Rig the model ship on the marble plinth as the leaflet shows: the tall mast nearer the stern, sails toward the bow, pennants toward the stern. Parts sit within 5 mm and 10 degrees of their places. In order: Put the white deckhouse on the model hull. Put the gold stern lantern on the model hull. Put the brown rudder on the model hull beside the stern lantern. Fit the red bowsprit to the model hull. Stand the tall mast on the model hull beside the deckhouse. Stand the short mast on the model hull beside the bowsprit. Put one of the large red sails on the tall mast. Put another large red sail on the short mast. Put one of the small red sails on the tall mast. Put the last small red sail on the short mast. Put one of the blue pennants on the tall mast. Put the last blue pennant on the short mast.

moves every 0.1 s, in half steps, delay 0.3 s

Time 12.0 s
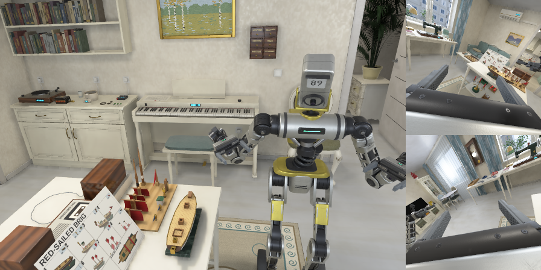C524 R529650519537507407410528466110e540698609 L656655472410507456456487589110e708705545

B543497419
B543497421
B542497423
B540497426
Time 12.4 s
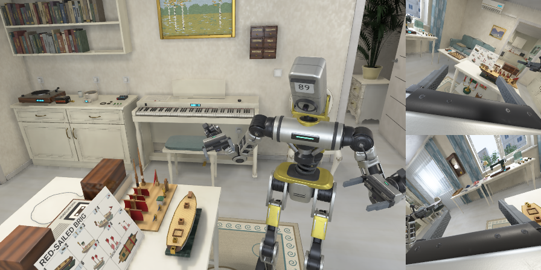C524 R511650527512507401405528490110e545698611 L622655449402507480480487597110e691705506

B538497429
B536498433
B534498437
B531498442
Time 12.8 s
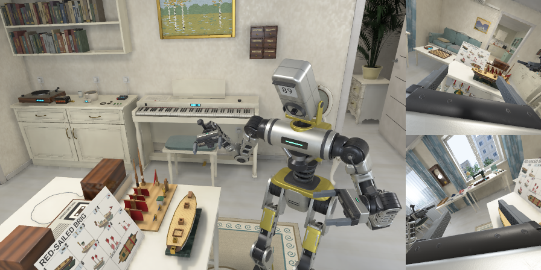C524 R495650540486507401405528516110e550698611 L581655435400507507506487599110e660705469

R500500500 B528499447
L502500501 B525499452
R501500498 L502500499 B522499458
B519499465
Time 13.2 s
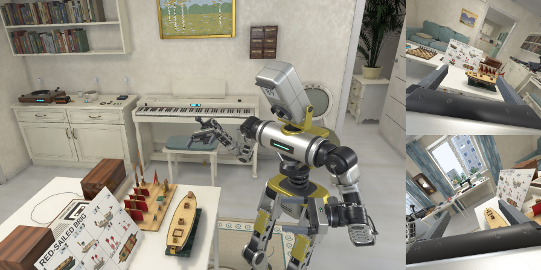C524 R486650551467507406410528533110e554698611 L551655432404507525524487596110e636705451

B516500471
B513500477
L502500499 B509500484
R501500498 B505500491
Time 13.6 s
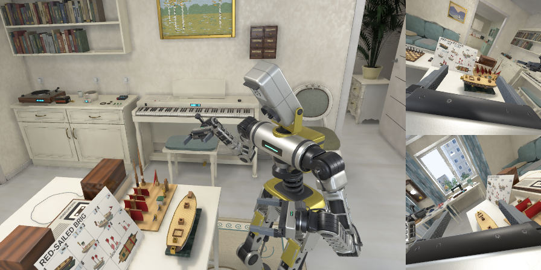C524 R481650559456507410415528544110e556698610 L532655433407507537536487592110e619705442

hold
hold
hold
hold
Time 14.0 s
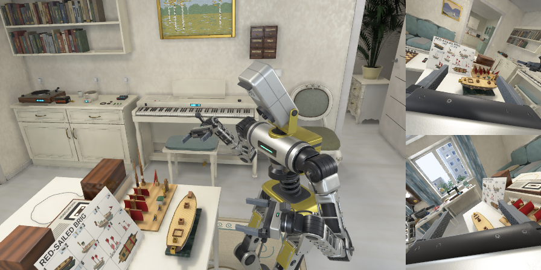C524 R480650561453507412417528547110e556698610 L525655434409507541540487591110e615705440

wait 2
R499500496500498500500
R497500489499496498500
R497500482497494495500e482504497
R496500478496492493500e477506493
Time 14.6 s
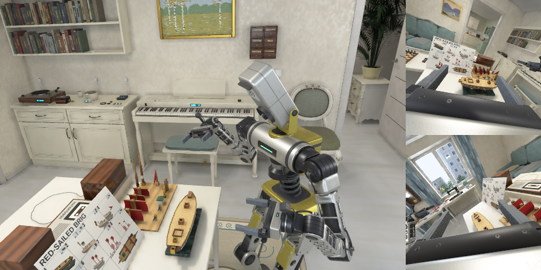C524 R480650561453507412417528547110e556698610 L525655434409507541540487591110e615705440

R496500472496490493500e472506496
R494500465496488493500e466504496
R493500458496488491500e460504495
R495500453500486487500e454502493
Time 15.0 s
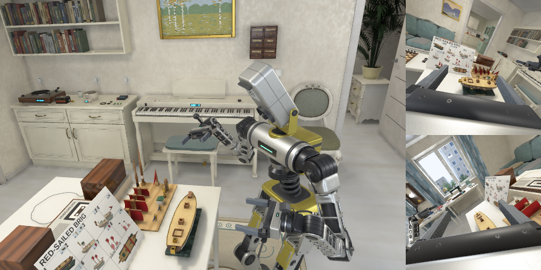C524 R479650557458507410415533542110e551699610 L525655434409507541540487591110e615705440

R499500448500482485500e450500494
R500500442500482485500e446498493
R501502438504482487500e444496492
R504502437506482485500e438492490
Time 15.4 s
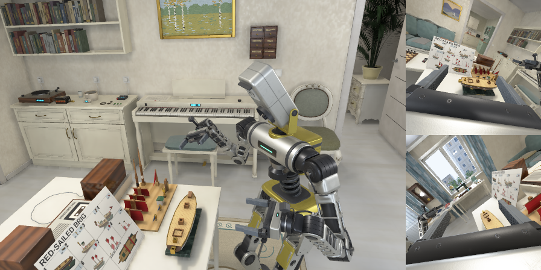C524 R478650547468508406414540532110e541699608 L525655434409507541540487591110e615705440

R506504435509482482500e436488490
R509508434513482483500e436482492
R511512434517484484500e436478492
R512516437520486483500e436474492
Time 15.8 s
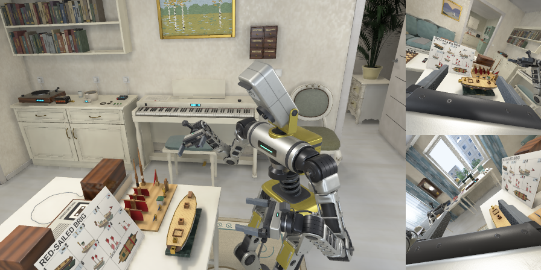C524 R479651533483514402416549522110e528698606 L525656434409507541539487591110e615705440

R513520441523488484500e435470494
R513524448527492485500e437464494
R510530453529496486500e441460495
R508536459531498486500e445456496
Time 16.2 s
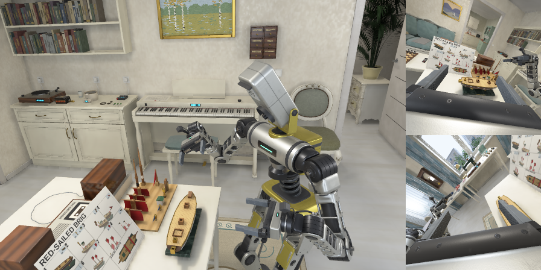C524 R481653520496526404420557518110e517694605 L525655434409507541539487591110e615705440

R503540468534504489500e448452499
R496544478536508492500e452448501
R491548489536512492500e457446504
R484550499535518494500e463442504
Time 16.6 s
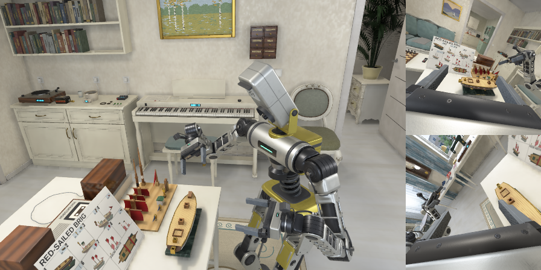C524 R483660509505547412425560528110e504685603 L525655434409507541539487591110e615705440

R476548510537522496500e469444508
R472548519534526497500e474444509
R465546527534528499500e480448513
R460542536531530501500e484448512
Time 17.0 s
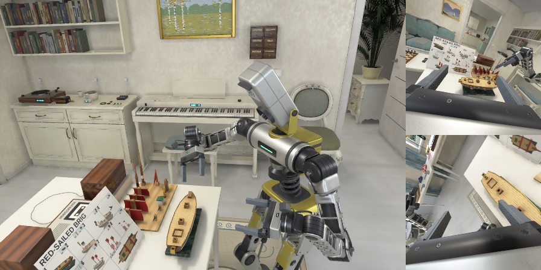C524 R481670506501569427432554550110e494674604 L525655433409507541539487591110e615705440

R458540544529534502500e490448514
R456536550526534503500e494454513
R455530556524534505500e499456518
R456528558522536504500e501458519
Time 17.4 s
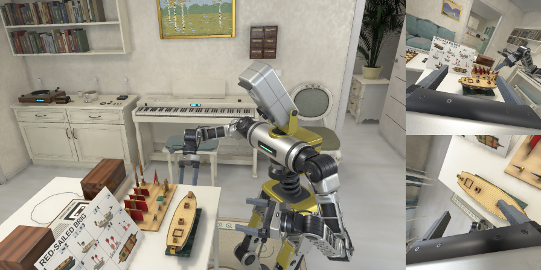C524 R473681513486586451449536578110e489659607 L525656433409507541539487591110e615705440

R457522560521536506500e500462513
R461518562519534508500e504470514
R466516561515532506500e508472517
R469514558513530506500e508472517
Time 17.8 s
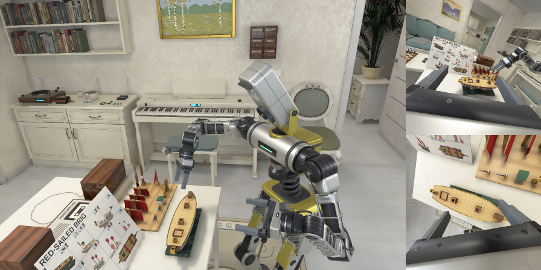C524 R464687523474592470468521592110e489652610 L525655434409507541540487591110e615705440

R472510554510526507500e509476513
R475508551510524507500e509484513
R480506546509522505500e507488510
R484506539507520504500e507486512
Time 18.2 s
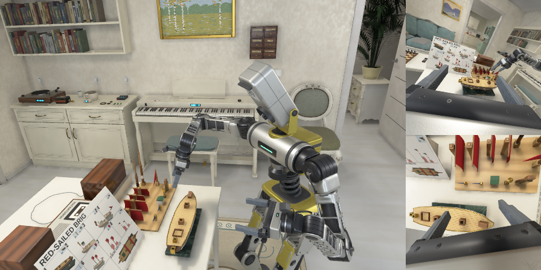C524 R456691537465593489492508599110e490645613 L525656434409507541540487591110e615705440

R486504533505516504500e506488508
R490502526503512503500e506492508
R492502521503508503500
R497502512501506502500
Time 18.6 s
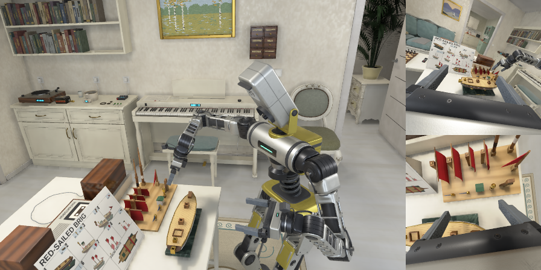C524 R451693547460592501508502600110e492642616 L525656433409507541540487591110e615705440

R498500506
hold
hold
R499504498
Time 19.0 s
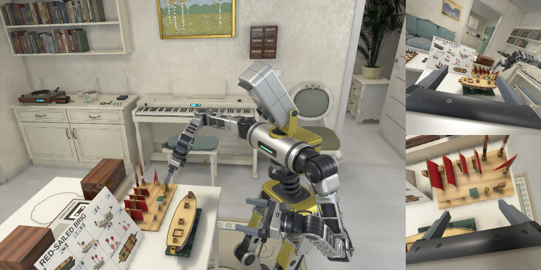C524 R450693551458591506516500599110e493641618 L525655434409507541540487591110e614705440

R490522499
R480542503502500501460
R469564506502500501460
R461580505500500500460
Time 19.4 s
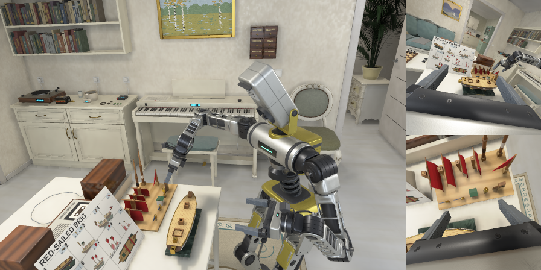C524 R449693552458591506516501599110e493641617 L525655434409507541540487591110e614705440

R458586507500500500480
R463582506
R472562504
R482542503500500500500
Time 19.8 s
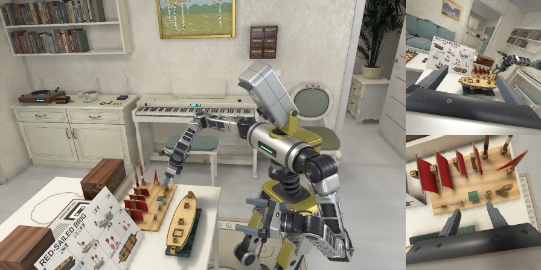C524 R442709552458591507516500599049e491646614 L525655434409507541539487591110e615705440

R493522502
hold
hold
hold
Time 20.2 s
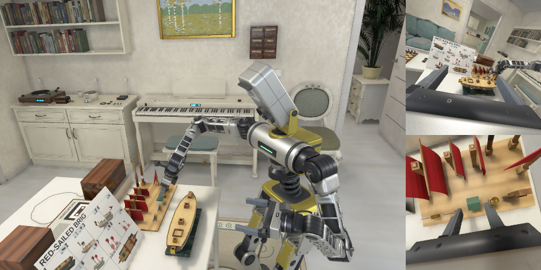C524 R437721553459591507516499599050e489649612 L525655434409507541539487591110e614705440

hold
R492514500e495496494
R485528502
R483534501
R485534502
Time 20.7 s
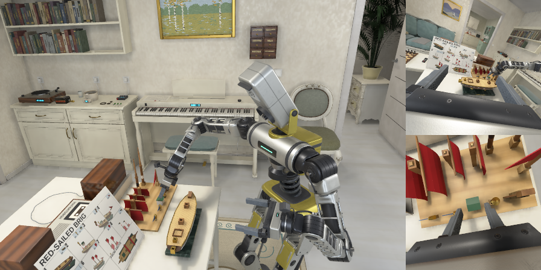C524 R437722553458591507516499599050e489650611 L525655434409507541540487591110e615705440

R487528502
R491522504
R495514503
hold
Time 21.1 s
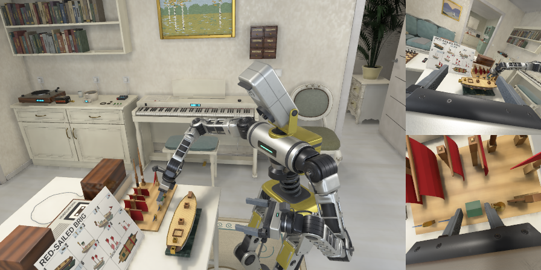C524 R433729553459591507516500599050e488652608 L525655434409507541540487591110e615705440

hold
hold
R500500500499500502460
R500500500499500502460
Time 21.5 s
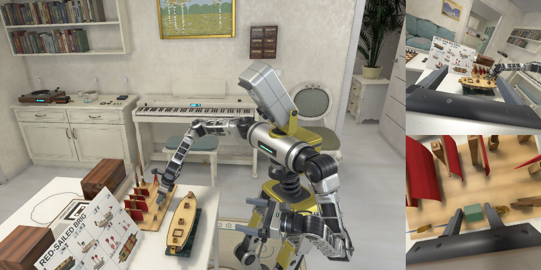C524 R432732554459591507516500599050e487653608 L525655434409507541540487591110e615705440

R500500500500500500465
hold
hold
hold
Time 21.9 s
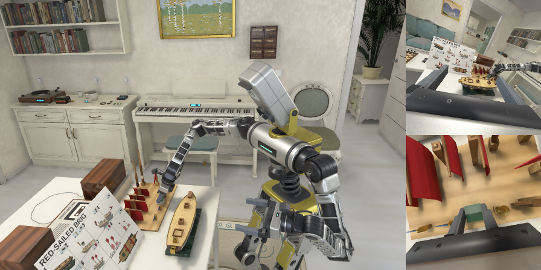C524 R432732554458590507516500599035e488653608 L525655434409507541540487591110e615705440

R501478498
R502456492
R510438474
R520432454
R528436431
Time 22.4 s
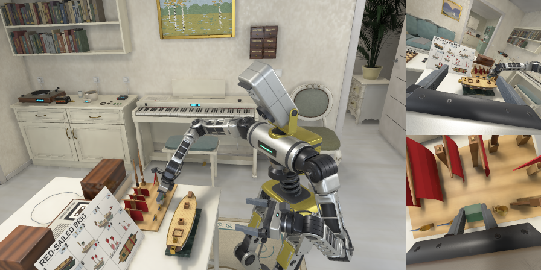C524 R432728554458590507516500599035e488652608 L525655434409507541540487591110e615705440

R532444420
R536452413e468490445
R537456411
R537460411
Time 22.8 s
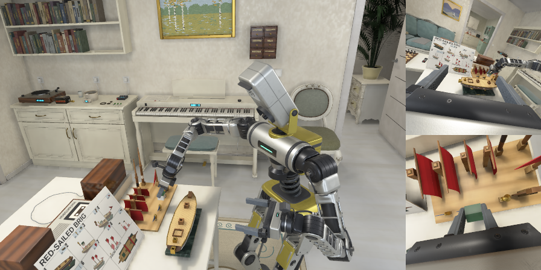C524 R437714542458590507516500599035e486649606 L525655434409507541540487591110e615705440

R537464409
R536466406
R534470404
R534474404
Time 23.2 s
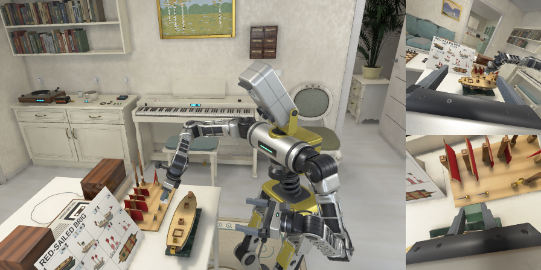C524 R445705523458590507516500599035e479648592 L525655434409507541539487591110e615705440

R534478404e493490404
R537488402
R537500402
R535516410
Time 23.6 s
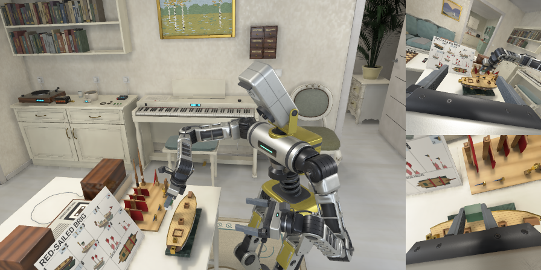C524 R453698502458590507516500599035e475648573 L525655434409507541539487591110e615705440

R531532424
R520540452
R511538478
R502522492
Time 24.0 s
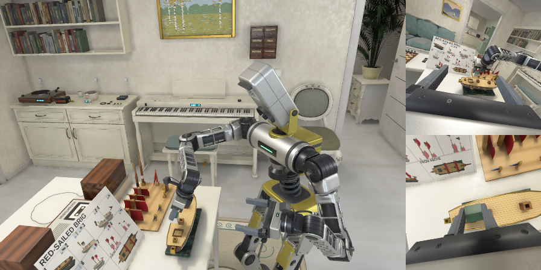C524 R461700481458591508516499599035e476648551 L525655433409507541539487591110e615705440

hold
hold
hold
hold
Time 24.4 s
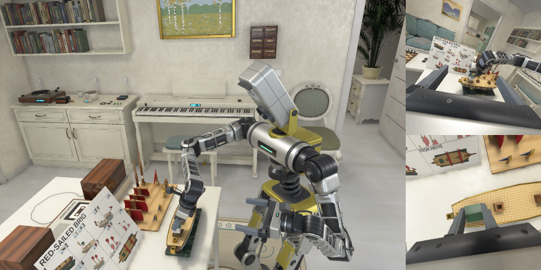C524 R463706476458590507516500599035e479652544 L525655434409507541540487591110e615705440

R502510501
R503520503
R503524503
R500520500
R500512500
hold
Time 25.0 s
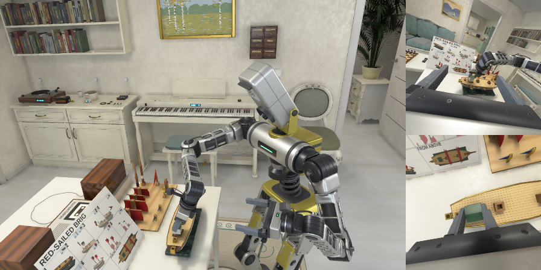C524 R463709477458591507516500599035e479653545 L525655433409507541540487591110e615705440

hold
R500504500501500498511
hold
R500502500500500500500
